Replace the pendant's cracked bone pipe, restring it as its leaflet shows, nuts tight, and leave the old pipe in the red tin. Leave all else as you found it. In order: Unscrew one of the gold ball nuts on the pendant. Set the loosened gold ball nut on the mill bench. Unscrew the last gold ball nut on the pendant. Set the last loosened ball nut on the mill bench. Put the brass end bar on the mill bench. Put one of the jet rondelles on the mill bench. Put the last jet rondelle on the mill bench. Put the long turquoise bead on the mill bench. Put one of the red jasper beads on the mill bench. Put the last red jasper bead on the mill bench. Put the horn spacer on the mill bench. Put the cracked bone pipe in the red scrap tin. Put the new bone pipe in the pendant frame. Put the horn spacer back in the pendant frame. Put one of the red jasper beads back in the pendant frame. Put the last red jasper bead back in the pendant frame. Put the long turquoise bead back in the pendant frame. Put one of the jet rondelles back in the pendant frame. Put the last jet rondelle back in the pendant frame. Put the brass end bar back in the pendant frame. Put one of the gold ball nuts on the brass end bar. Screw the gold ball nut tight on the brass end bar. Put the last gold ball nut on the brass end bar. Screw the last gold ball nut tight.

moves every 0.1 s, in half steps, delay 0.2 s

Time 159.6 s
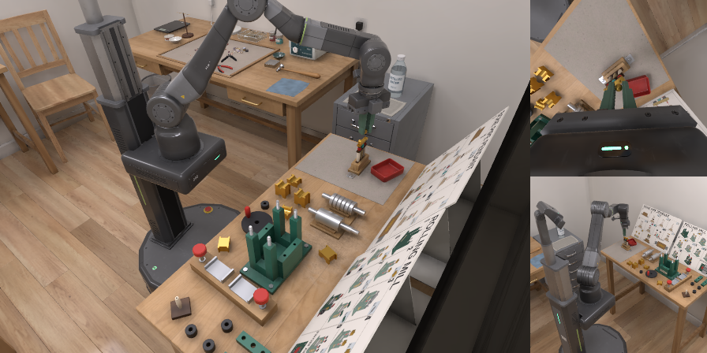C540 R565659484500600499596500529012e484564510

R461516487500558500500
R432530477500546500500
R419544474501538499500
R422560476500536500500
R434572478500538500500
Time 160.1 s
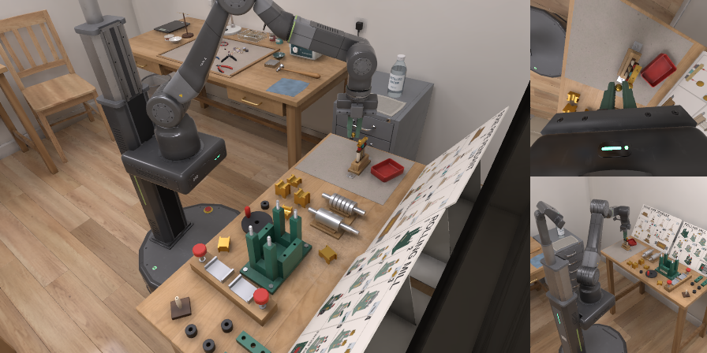C540 R553663480500600500597500475012e476558507

R448580483500538500500
R467574489499536501500
R481562494499534501500
R491544498500520500500
R497528500
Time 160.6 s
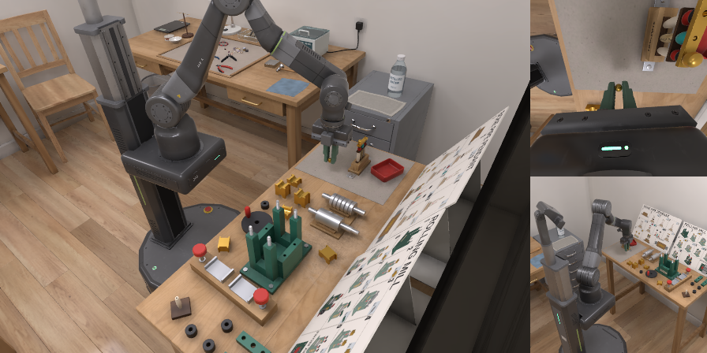C540 R539681475500600500584500446012e478560504

R499518501
R499514501
R497510500
R497504500
R497500500500502500500
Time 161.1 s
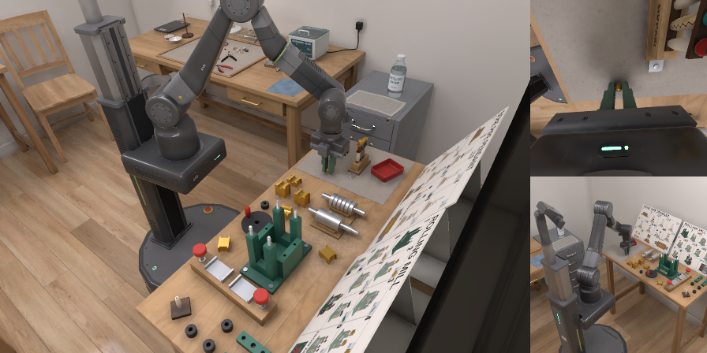C540 R538690475499600500579500438012e482563503

hold
hold
R500500500500500500510
hold
R497498500
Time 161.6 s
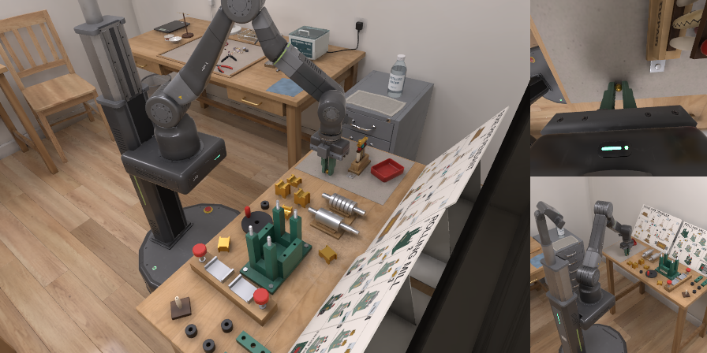C540 R538690475499600500578501438012e482564503

hold
hold
hold
hold
R500494500
R500486500
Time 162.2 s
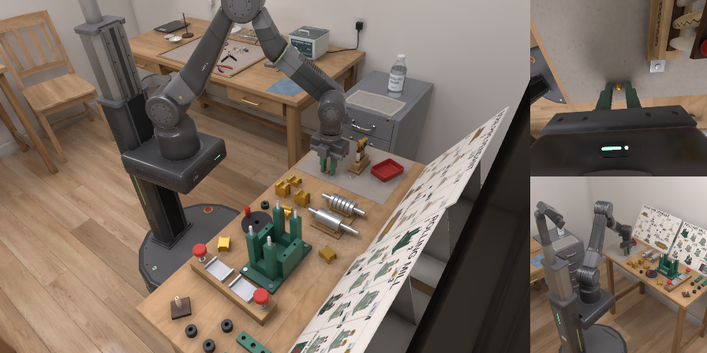C540 R538691475499600500578501438022e482564503

R497476500
R497468500501502499500
R501458501500516500500
R507448501500530500500
R519434503499536499500
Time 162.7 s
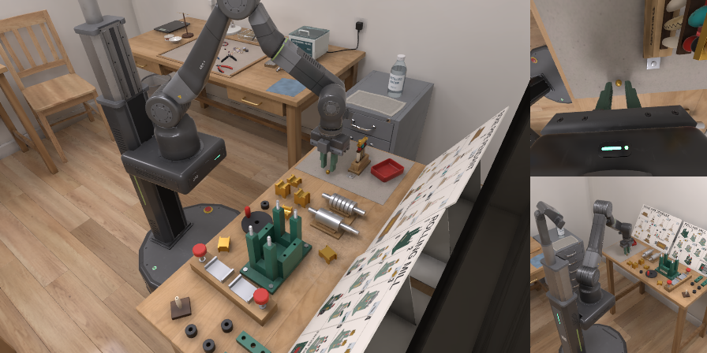C540 R538685475500600500577501436022e480561504

R529426504500536500500
R541428505500536500500
R550436504500538500500
R558444506500538500500
R560454508500542500500
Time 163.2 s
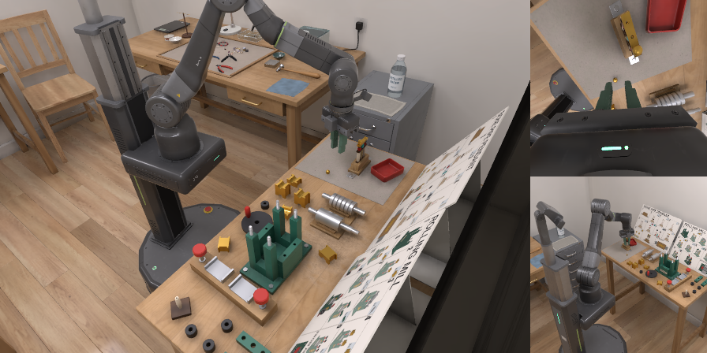C540 R548665476500600500548500412022e475557506

R537474506500562500500
R511490502500586500500
R499498499501596499500
R497498500501598499500
R497498500500600500500
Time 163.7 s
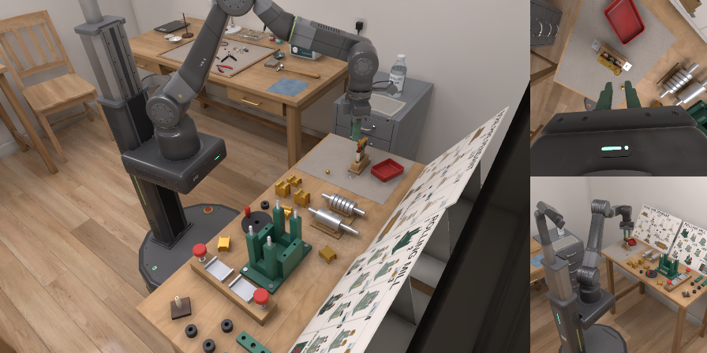C540 R557659477499600500492500400022e479560507

R497498500500600500500
R499500499500598500500
R499498499500598500500
R497498500500600500500
R497498500500600500500
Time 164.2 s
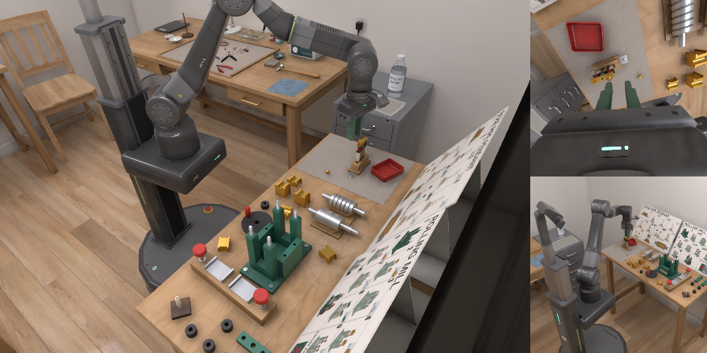C540 R557659477500600500410500456022e479560506

R497498500500598500500
R497498500500598500500
R497498500500598500500
R503500500500594500500
R519504503499574499500
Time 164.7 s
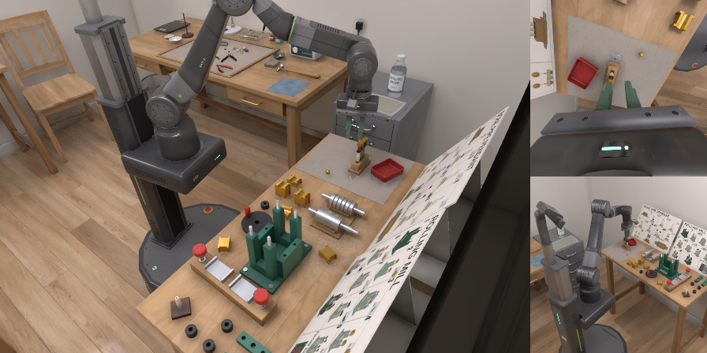C540 R557659477500600500412500547022e478560506

R531508504499548499500
R523518504500524500500
R507526501
R499520499
R496512499
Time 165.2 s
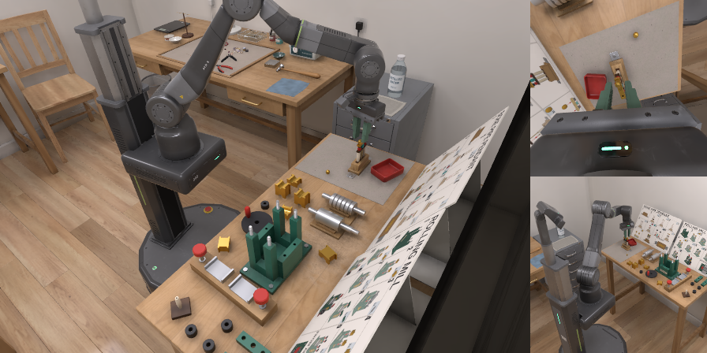C540 R562662478500600500437500578022e483563507

hold
hold
hold
R497498500500500500478
hold
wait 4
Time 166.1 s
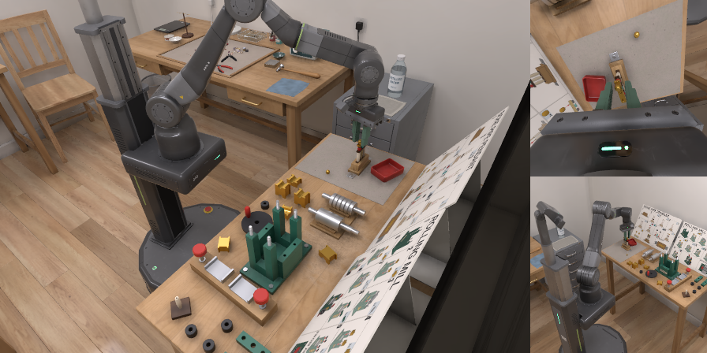C540 R562665478500600500437500578022e484564506

hold
hold
R499498499500476500500
R499498499500432500500
R499498499500404500500
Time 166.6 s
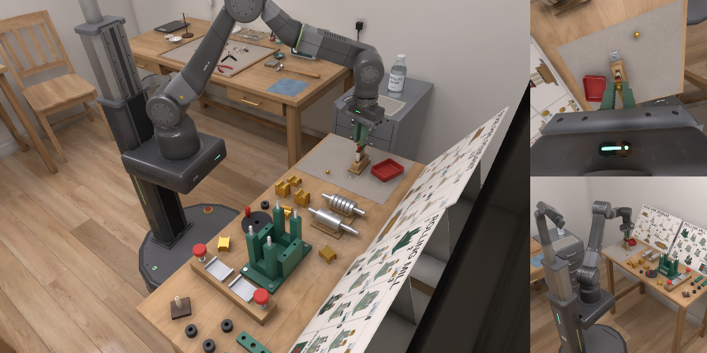C540 R562665478500600500435500576012e484564506

R499498501501396499500
R499498501501394499500
R497498500500394500500
R499498499500394500500
R499498499500394500500
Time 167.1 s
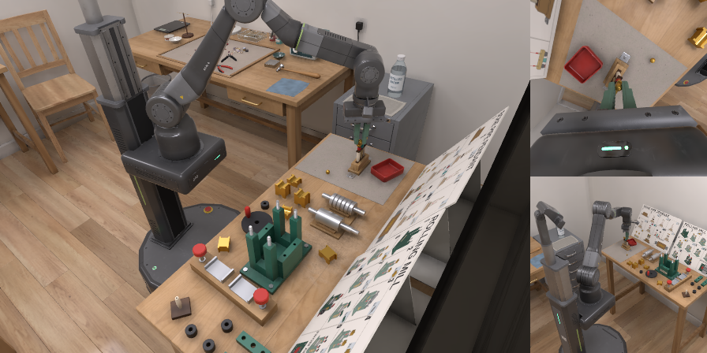C540 R562665478500600500400500495012e484565506

R497498500501394499500
R497498500501394499500
R497498500500396500500
R497498500500396500500
R497498500500394500500
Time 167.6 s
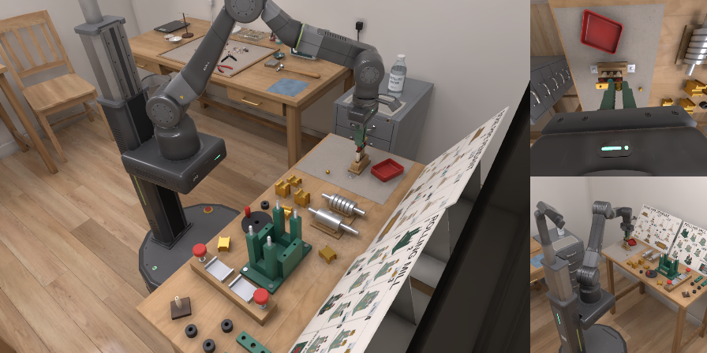C540 R562665478500600500451500413012e484564506

R497498500500394500500
R497498500500394500500
R497498500500394500500
R497500500500394500500
R499500499500394500500
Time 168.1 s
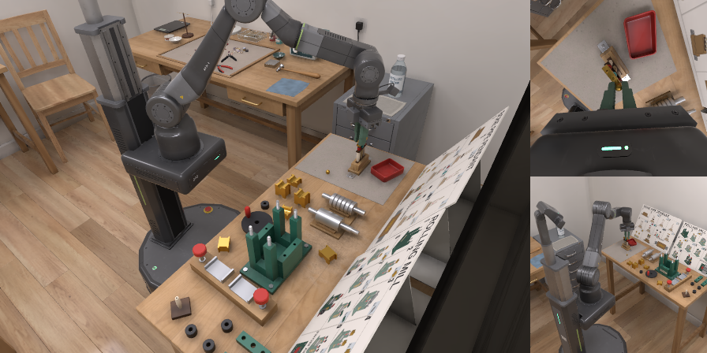C540 R562665478500600500556500417012e484564506

R499498499500394500500
R497498500500394500500
R497500500500394500500
R497500500500396500500
R497500500500396500500
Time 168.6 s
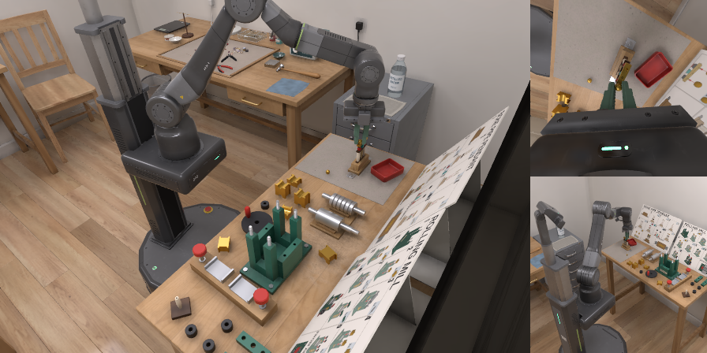C540 R562665478500600499600500503012e484564507

R497500500500394500500
R499500499501394501500
R500500500501394501500
R499500501501418499500
R497500500501462499500
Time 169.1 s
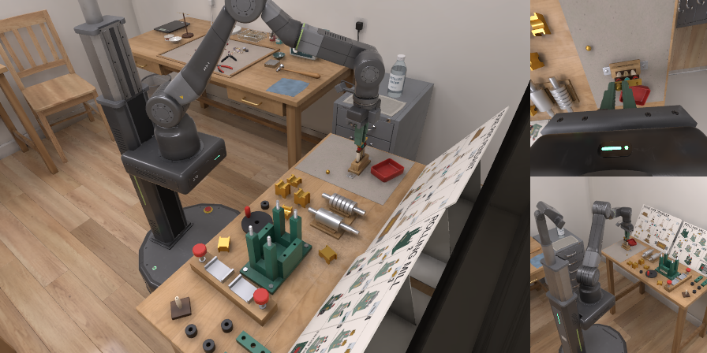C540 R562665478499600500559501580012e484565506

hold
R497498500500498500500
hold
hold
hold
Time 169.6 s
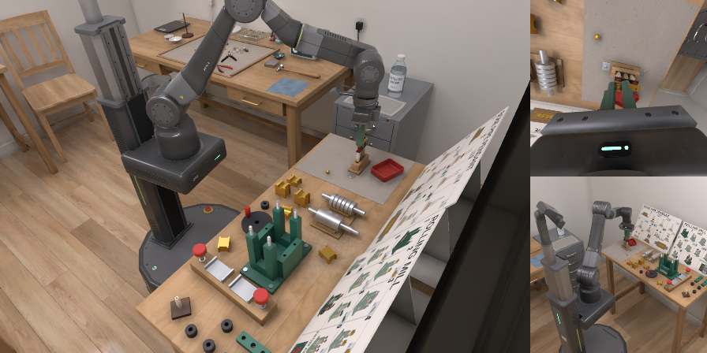C540 R562665478500600500535500594012e484564506

R499500499500502500510
R499500499500502500507
hold
hold
hold
hold
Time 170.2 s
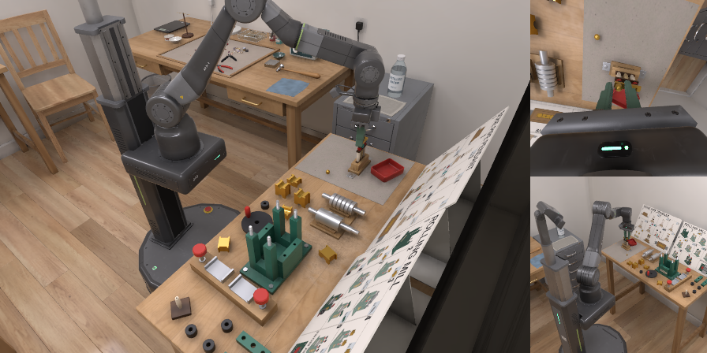C540 R562665478500600500536500593022e484565506

R497496500500524500500
R497498500500568500500
R497498500500600500500
R497498500500610500500
R499498499499610499500
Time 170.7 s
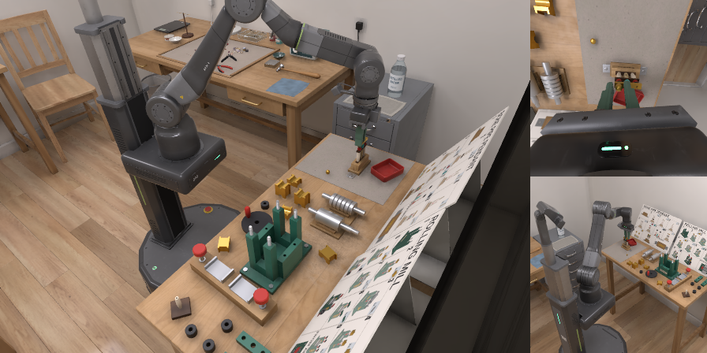C540 R562665478500600500565500576019e484565506

R499498499499610499500
R499498501500610500500
R499498501500610500500
R497500500500610500500
R497498500500610500500
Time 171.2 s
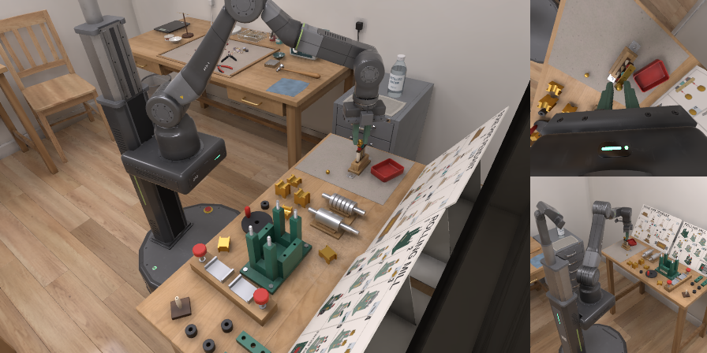C540 R562665478500600500598500481019e484565506

R497498500500610500500
R497498500500608500500
R499498499500608500500
R499498499500610500500
R497498500500610500500
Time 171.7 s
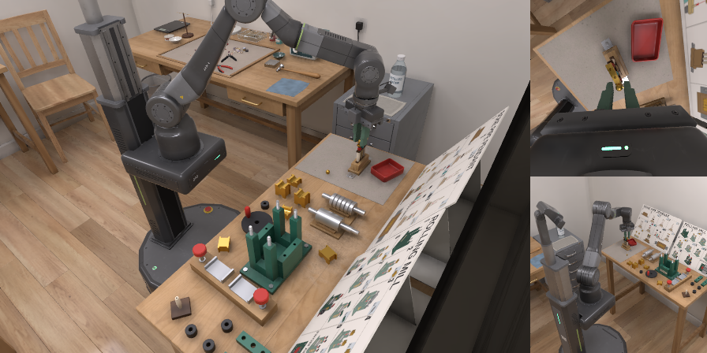C540 R562665478500600500543500410019e484565506

R497498500500610500500
R497498500500610500500
R499500499500610500500
R499498499499610499500
R497498500499610499500
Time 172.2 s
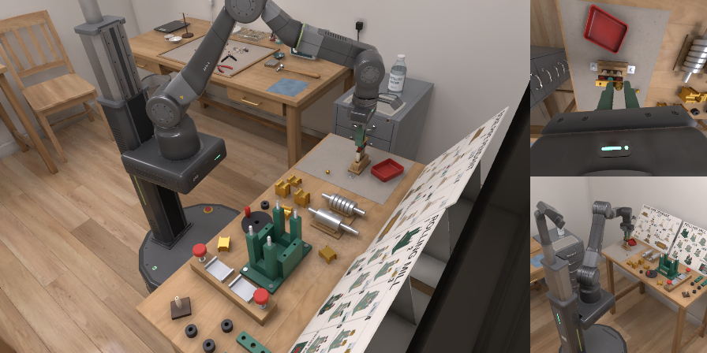C540 R562665478500600500435500424019e484565506

R497498500500610500500
R497498500500610500500
R497498500500610500500
R499498501501610499500
R499500499500610500500
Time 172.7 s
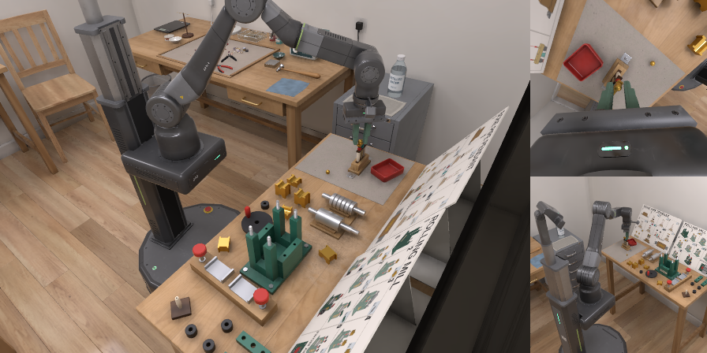C540 R562665478500600500400500508019e484565506

R499498499500610500500
R497498500499610499500
R497498500499610499500
R497498500500584500500
R499498499500540500500
